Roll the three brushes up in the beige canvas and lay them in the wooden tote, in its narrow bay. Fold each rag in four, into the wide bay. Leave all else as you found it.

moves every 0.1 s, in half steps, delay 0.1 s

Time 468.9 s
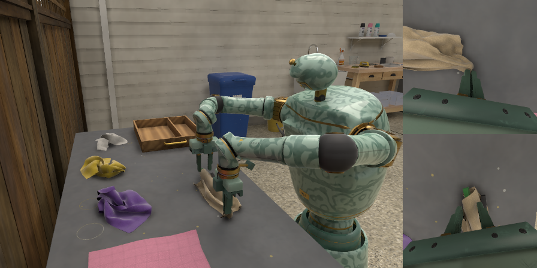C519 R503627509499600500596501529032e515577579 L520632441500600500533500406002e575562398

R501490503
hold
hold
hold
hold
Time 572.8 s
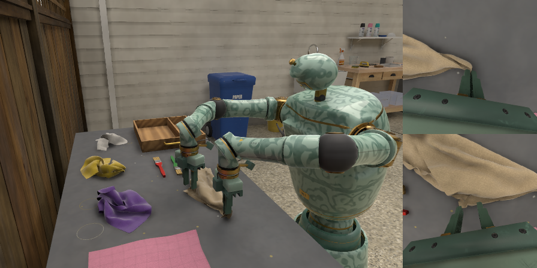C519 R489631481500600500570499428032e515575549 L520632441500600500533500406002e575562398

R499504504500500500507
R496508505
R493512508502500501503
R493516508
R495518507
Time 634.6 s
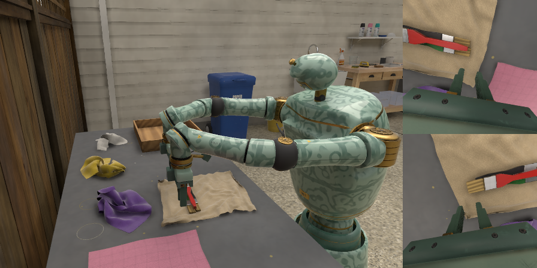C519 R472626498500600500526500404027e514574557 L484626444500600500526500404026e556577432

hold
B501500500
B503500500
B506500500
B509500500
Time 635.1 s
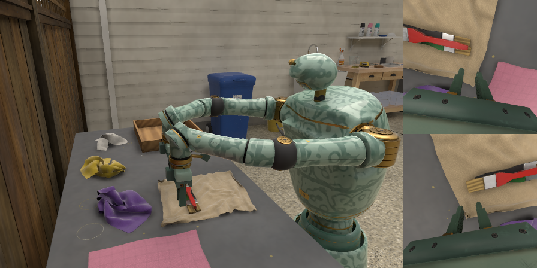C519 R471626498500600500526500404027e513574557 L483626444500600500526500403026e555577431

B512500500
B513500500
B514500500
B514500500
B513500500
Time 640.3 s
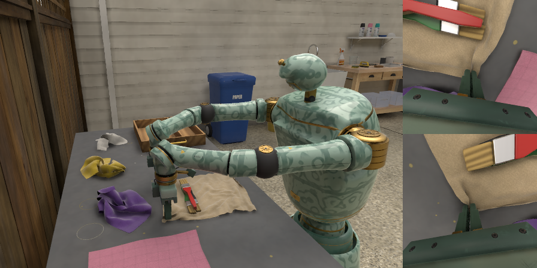C519 R460638496500600500527500404004e503582554 L473639443500600499526499404002e544584433

L499506502503500499504
hold
R500506500500500500504
hold
hold
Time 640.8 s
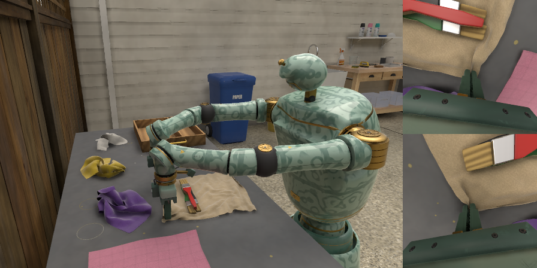C519 R460638496500600500527500404003e503582554 L473639443500600500526500404002e544584434

hold
R500502500 L501502503499500502500
R502498501499500502500 L501498503499500504500
R504492501498502506500 L502490501500500506500
R506484502498502510500 L506480502498500510500
R508478501498500512500 L512474502498500512500
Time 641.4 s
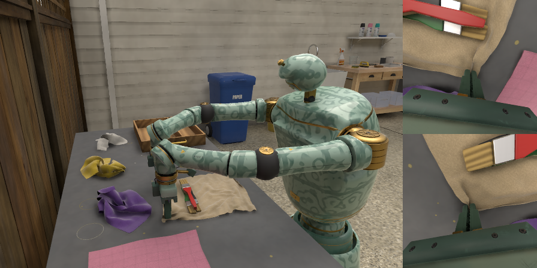C519 R460638496498600499526500403003e503582556 L473639444498600499527500404002e545584430

R512474502497500514500 L514472503497500514500
R514474503494500515500 L516472504498500516500
R518474504494500515500 L518472504496502518500
R519478505496500516500 L520474503496500518500
R519480505496500518500 L522478504496500516500
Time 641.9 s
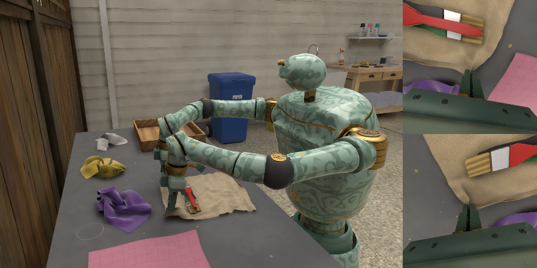C519 R463632497485599496526500403003e503578564 L476632445484599495526500403002e549583415

R519480505496500518500 L523480507498500516500
R519480505496500518500 L523480507497500518500
R522482504496500518500 L524482505495500519500
R524486505495500519500 L525486507496500518500
R523488507495500519500 L527488508495500519500
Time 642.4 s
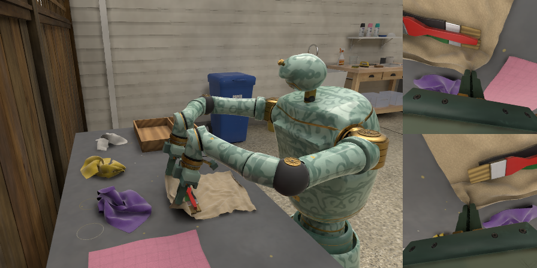C519 R468627498469595492526500403003e504576573 L481626446468594491526500404002e554581405

R523490507495500519500 L527488508495500519500
R523494507495500519500 L528492506495500519500
R526498505495500519500 L528496506495500519500
R523500507496500518500 L528500506495500519500
R523502507497500518500 L527502508496500518500
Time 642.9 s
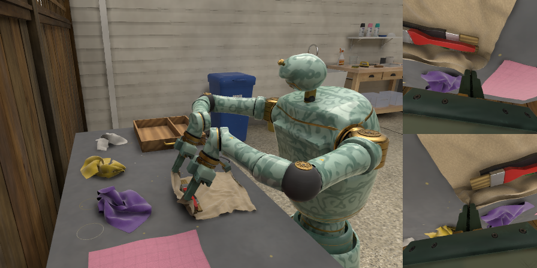C519 R474625500452587487526499403003e506576580 L488624448451586487526500404002e559581398

R521506506497500518500 L527506508496500518500
R519510505495500519500 L525508507496500518500
R518510504496500518500 L524512505496500516500
R518510504496500516500 L524514505496500516500
R514512503497500514500 L521514506497500514500
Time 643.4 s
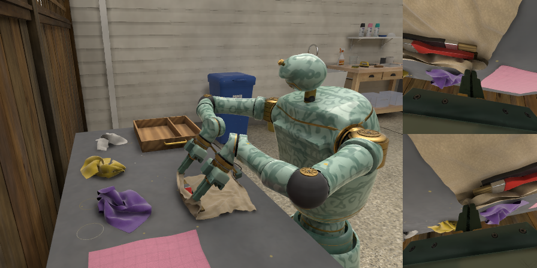C519 R479627501439577483526500403003e507579583 L495626450438577483526500404002e561584395

R512510502498500510500 L518514504496500509500
R507508503500500506500 L512512502498500506500
R506504502499500504500 L507508503499500504500
L504502501
R502500501499500502500 L502500501499500502500
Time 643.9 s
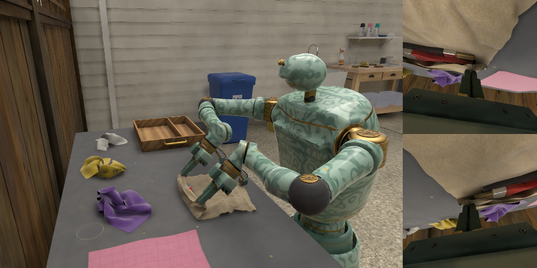C519 R481629502432571482526500403003e507581583 L498629451432571481526500404002e562587394

hold
hold
R503500499 L502498501
R504500500 L504498501
R508500501 L506500500
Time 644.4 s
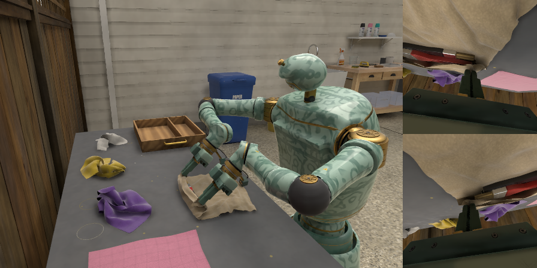C519 R482630502432571481526500403003e507582583 L499630451432570481526500404002e562587394

R510500502 L508500501
R507500503 L508500501
R506500502
hold
hold
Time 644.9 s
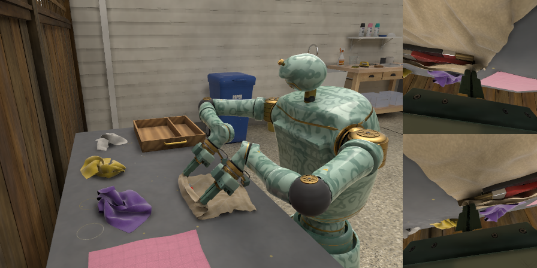C519 R483630502432571481526500403003e507582583 L500630451432570481526500404002e563587394

hold
R499498502500498500510 L503498499503500499510
R500498504 L503498497503500499511
R500498506 L505498493
R499496508500500500509 L505498491500502500509
R499492508501500498500 L505494491501500498500
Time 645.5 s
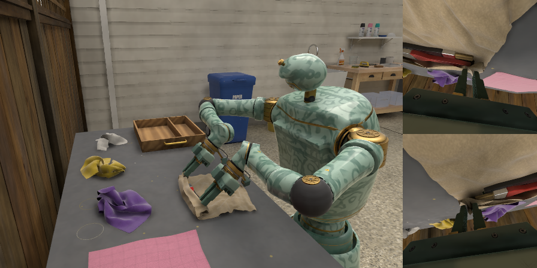C519 R483630503432571481527500404013e507582584 L500630450432571482526501404013e564587393

R499486508501500496505 L505490493500500494506
R500482506503500493500 L502482494501500492500
R499478502504500489505 L499478497502500488504
R496478494504500484500 L493480502504500484500
R492480488505500481504 L485484505505500481504
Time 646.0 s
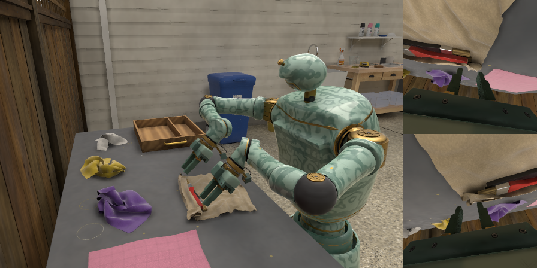C519 R482626505436575482527501404032e508579586 L501627448436575483526500403032e564584392

R486488480505500474500 L476488508505500474500
R482492474506500472505 L469492510506500472505
R482494470507500471500 L463494512507500471500
R482496470508500469504 L463496514508500469504
R482496470507500471500 L465496513508500469500
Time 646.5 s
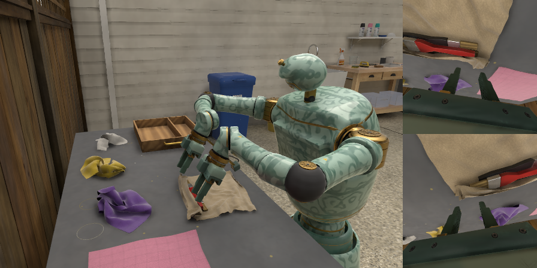C519 R479624499455588487527500404041e506574579 L494624450455588488526500404041e559579398

R482494470507500471503 L465494513509500471504
R483494472506500472500 L468494511507500475500
R486494475505500476500 L472496511507500477500
R491496484504500484500 L480496507504500484500
R495496490504500491500 L487496506502500490500
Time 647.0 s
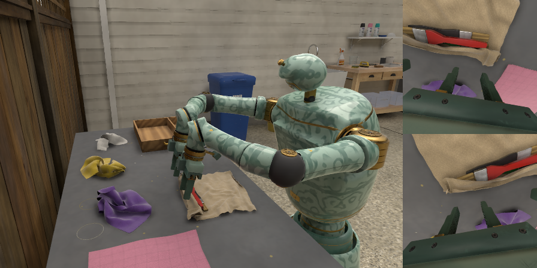C519 R474623492479598494527500404048e504572565 L485623453479598495526501404049e551577410

R500498496 L495496502501500496500
hold
hold
hold
R500504500500502496503 L501504498501500496503
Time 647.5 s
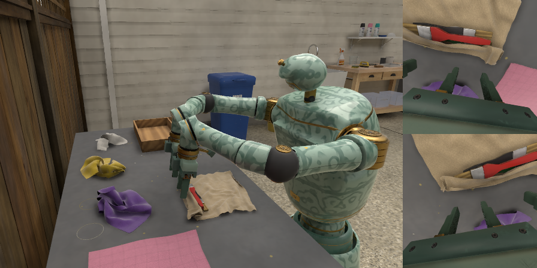C519 R473622490483598495527500404048e503572562 L483623454484599497526501404049e550576413

R498508499502504490506 L499510497502500490506
R496518499504506482500 L493518495503500482500
R494524498505508474504 L491524495505500476509
R495528496507508471500 L492528493506500472500
R495530496507508471500 L492530493506500472500
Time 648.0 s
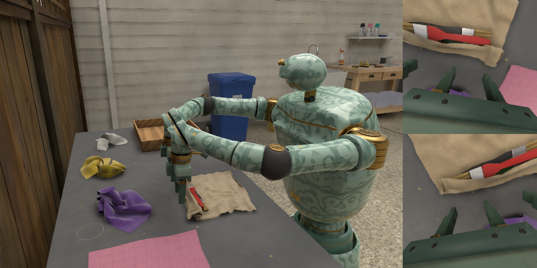C519 R472627490501600500522500402058e503574555 L481628452501600501526500404058e547579422

R499530497505508476500 L495528496505500476500
R500530500503506482500 L498530499503500482500
R504528501502502490500 L503530499502500490500
R508528501502500494500 L506528500500500494500
R511520504501500498500 L512518502
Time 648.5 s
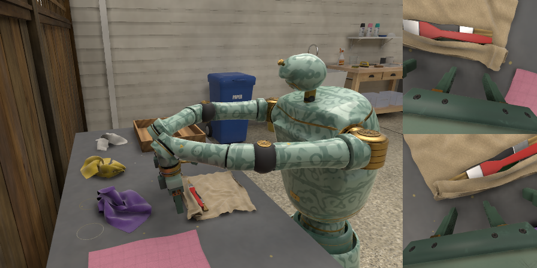C519 R472635489516599503518500402058e504578548 L481635452515599504526500404058e544581435

R515512506501500498500 L517510506
R517504506 L519504505
R518498504 L521500506
R517496506 L522496508
R517494506499500502500 L521494508
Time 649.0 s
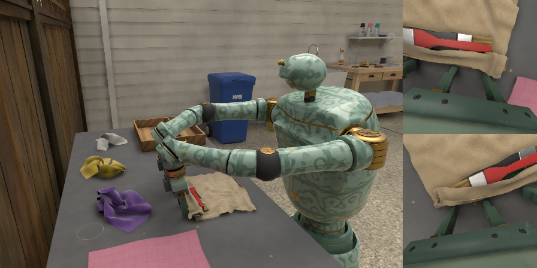C519 R476637490517599503518500402058e503580551 L485638453516599504526499403058e545584429

R513492505499500504500 L518492504501500503500
R510488502499500504500 L512488502500500504500
R506484500500500506500 L508484501498500506500
R506482502499500508500 L506482502497500507500
R506482502498500510500 L506482502498500510500
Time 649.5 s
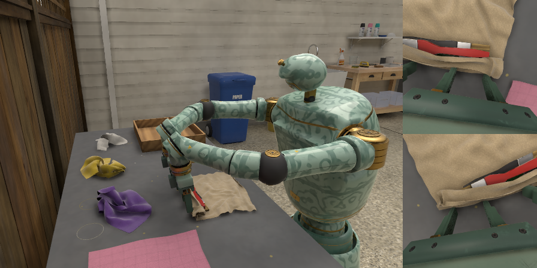C519 R478634491512599502518500402058e503577556 L488635454512599503526499404058e547583421

R507484503498500512500 L507484503498500512500
R507486503498500512500 L509488504498500512500
R507488503498500512500 L511490504498500512500
R506492502498500510500 L510492502498500510500
R506494500500500506500 L506494500498500506500
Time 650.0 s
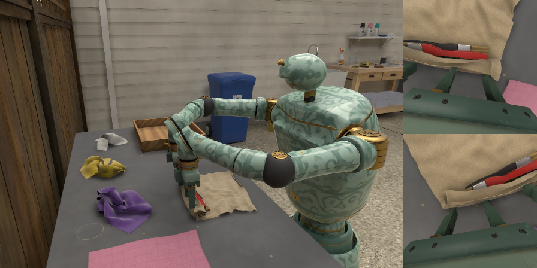C519 R480631492502600500518500402058e503575560 L490632455502600500526500404058e549581415

L502496501499500504500
R502498501499500502500
hold
hold
L502498501
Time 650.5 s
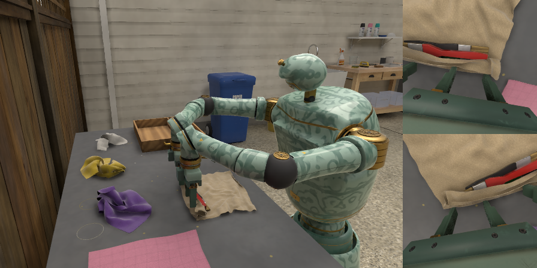C519 R480631492499600500518500402058e503575561 L491631455499600500526500404058e550581414

hold
R500500500498500499504 L502498501502500501504
R500500500496498499500 L501500498504502501500
R500502500492494499505 L501502496507504503505
R498504499487490501500 L500504496513508505500
R498504499482488502500 L500506494517510506503
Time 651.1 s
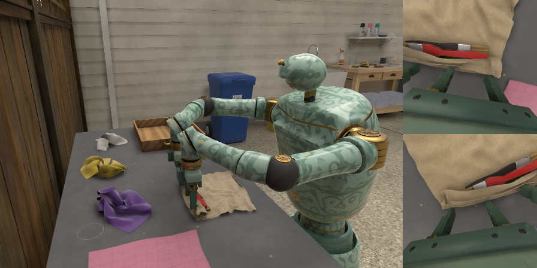C519 R480632492500600496520496402067e503576562 L491632455498600504524504403067e550582412

R504504501483490500500 L506506496517508506500
R509502504487492499500 L511504500511502504500
R516500504 L516500502506496502500
R519500507498500499503 L521500506502494501500
R521500508 L523500507500492500500
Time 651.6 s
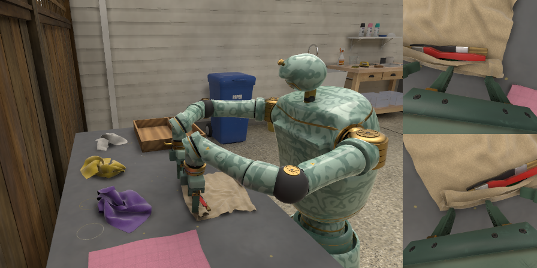C519 R482632493501599485527486405069e504580569 L493633454494599514522515403070e554587406

R522500508500502500500 L525500507500492500500
R525498507 L525498507
R525498507 L527500508500498500500
R527498508 L527500508
R526500510 L528498506
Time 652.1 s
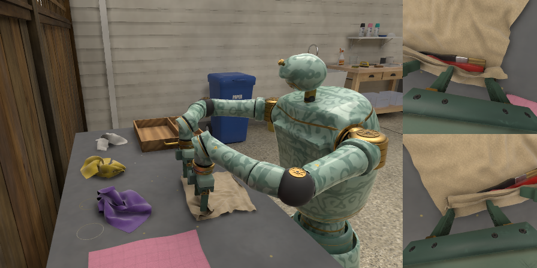C519 R487633495501599485526485405070e504579573 L499633457493599513526515405070e556586402

R527500508 L528498506498500499500
R527498508500500500497 L527498508498500499497
R529496509 L527496508
R530492511502500501493 L529492507497500501493
R532484512504500506500 L532482506495500502500
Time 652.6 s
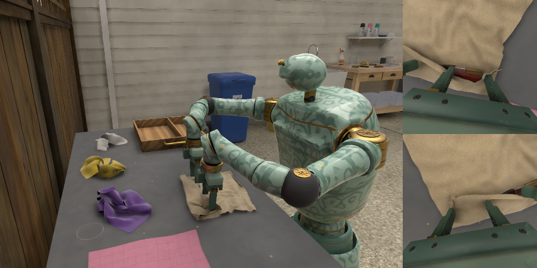C519 R495632497500599485526486404060e505578577 L507633459492599512526513404060e559585399

R535474515507500509493 L535474505490500505493
R537466516508500512500 L535466503486498508500
R537462516510500514493 L538462502486498508493
R534462517510502514500 L536460501486500508500
R533466515508502512493 L532464501487500506493
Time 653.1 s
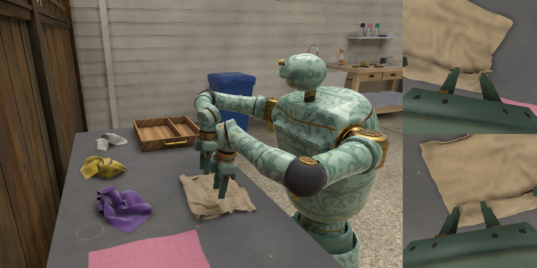C519 R504624502488599492526496404046e506569578 L516624459486599501526505404046e560575397

R525474512507500509500 L525474503490500505500
R514484508504500506496 L516484502493500502496
R507492503 L506492500497500501500
hold
hold
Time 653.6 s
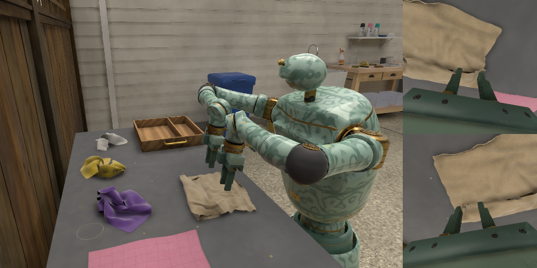C519 R507620504483598495526500403035e507564578 L519620460483599496526500404035e560569398

R509500505501500496500 L511502500501500498500
R521504512502500494496 L523504500500500494496
R537510520502500490500 L543510499502500490500
R553514529503500486497 L558516499503500486497
R563520537504500484500 L567520498504500482500
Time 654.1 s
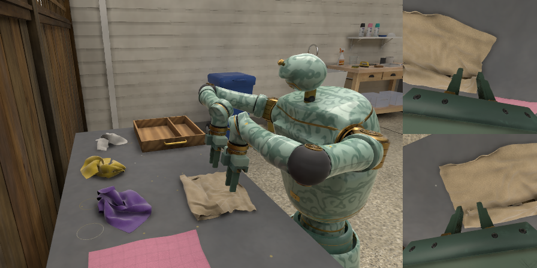C519 R513622507489599496526500403028e507564579 L525622460488599497526500404028e561569396

R565524537504498482500 L569522498504500482500
R554526531506500485500 L558526499503500486500
R540526524504500491500 L545528500502500490500e507524488
R525526514 L528526500
R514524508 L516522502
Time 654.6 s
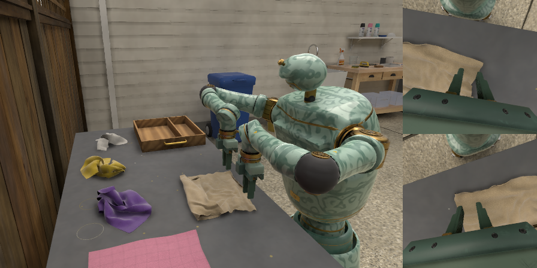C519 R526629515500600500527500404028e508567584 L540629460500600500526500404028e564572392

R507516503501500498500 L508516501
R504510501 L504510500
R502504501
L502500501
hold
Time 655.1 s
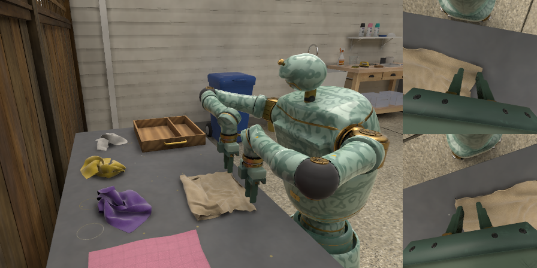C519 R527632515501600500527500404028e508569585 L541632460500600500526500404028e564575392

hold
R500502500 L500502500
R499504502 L500506500
R499510504 L500512500
R497516503499500502500 L501516498
R497520503 L499520497
R497518501 L498518499502500501500
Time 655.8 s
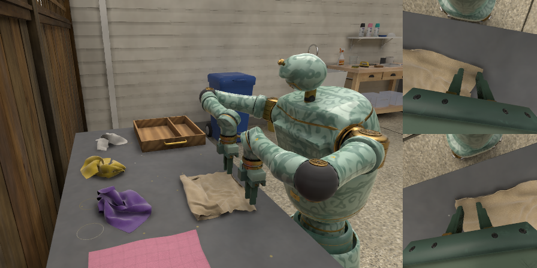C519 R527634516500600500527500404028e508571585 L541634460500600500526500404028e564577392

R499512502 L500514500
R499506502 L500508500
R499502502
hold
hold
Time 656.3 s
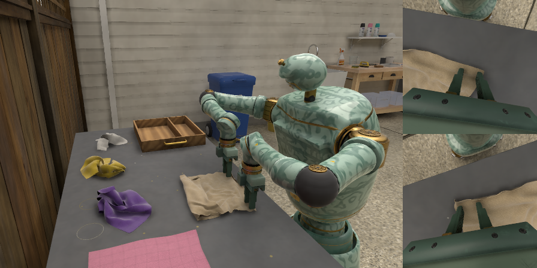C519 R526637516500600500526500404028e508573586 L541638459500600500526500404028e565580391

hold
R503500499 L502500501
R503502499 L502502501
R502504501
R500504500 L500502500
R500504500 L500504500
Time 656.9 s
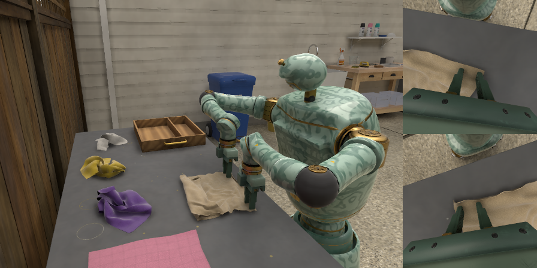C519 R526638516500600500527500404028e508574586 L541638459500600500526500404028e565580391

R500504500
R502504501 L502504501
R502504501 L502504501
R502504501 L502504501
L502506501
R502504501500500500493 L502506501501500498493
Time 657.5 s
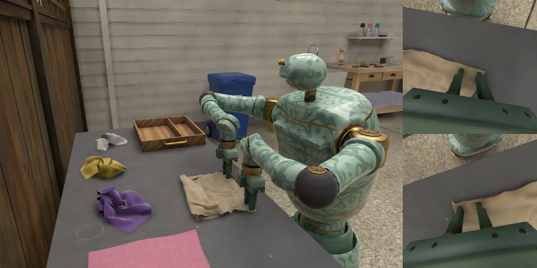C519 R526639516500600500527500404028e508574585 L541639459500600500526500404028e565581391

R503504499 L501504503
R501504496500500500496 L500504504500500500496
R502504494 L500504506
R502504494500500500494 L500504506500500500494
R502504494 L500504506
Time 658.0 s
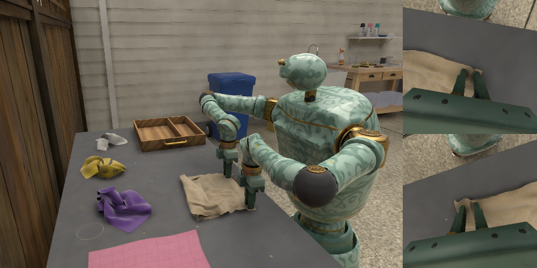C519 R526639515499600500527501404012e507574584 L540639460500600500526500403012e564580392

R502504494498500499496 L500504506500500500496
R503504493 L500504506
R503504493500500500497 L500504506500500500497
R504504491 L499504508
hold
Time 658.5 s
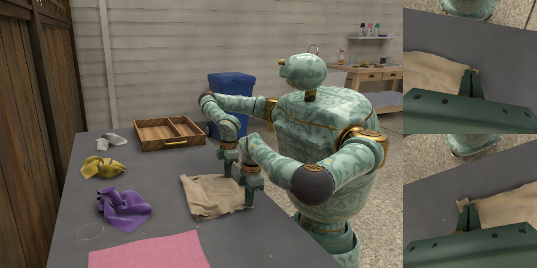C519 R527639514499600500527500404002e507574582 L540639462500600500526500404002e563580393

R503504497 L500504504
R503504499498500499497 L499504502500500500497
hold
hold
R500504500501500498504 L500504500500500500504
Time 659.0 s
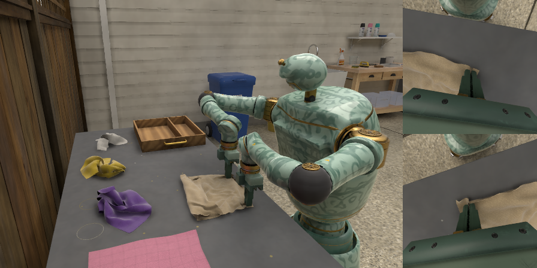C519 R527639513499600500527500404002e506574582 L540639463500600500526500403002e562580394

hold
hold
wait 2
R500500500 L500500500
R500496500 L500496500
R498486499 L498488499
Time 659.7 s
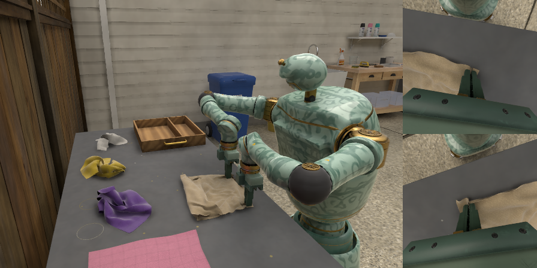C519 R527639513500600500526500404002e506574582 L540639463500600500526500403002e562580394

R498474499 L498478499502500501500
R494464498 L496472499
R493460497 L494468498
R489456496498500499500 L489464496
R487454495 L486464497
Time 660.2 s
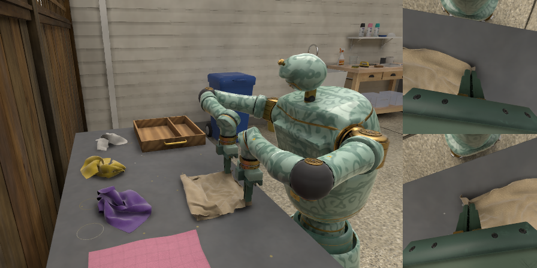C519 R526632513500600500527500404002e507569582 L539634462500600501526501403002e562576394

R483454494 L484464496
R479456494 L482466496
R474458495 L481468495
R472460494 L479468494
R471460491 L477468493
